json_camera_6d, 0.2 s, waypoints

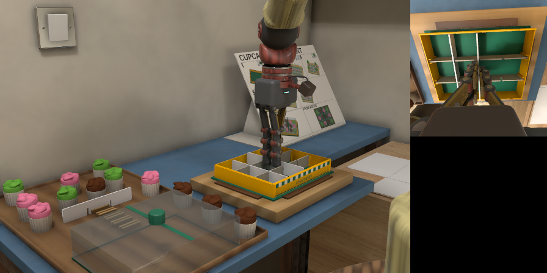R 153 47 998, 1 96 27, 71 -19 67, 2. Camera 393, 0 -96 -28
{"arm": {"position": [0.153, 0.047, 0.998], "rotation": [-0.700, -0.189, 0.689, 0.714, -0.193, 0.673], "gripper": 0.002}}

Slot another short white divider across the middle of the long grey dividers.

{"arm": {"position": [0.153, 0.051, 1.000], "rotation": [-0.700, -0.189, 0.688, 0.714, -0.193, 0.673], "gripper": 0.000}}
